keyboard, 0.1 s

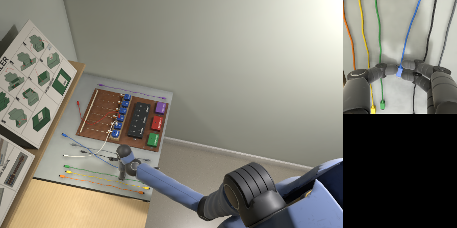R -86 1556 600, 0 100 0, 20 0 98, 6, tips 0 -16 158, 15 13 159, -15 14 159. Base. Camera 1557, 10 83 55, 99 -12 0

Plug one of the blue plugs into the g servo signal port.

> d1 r3 w1 x6
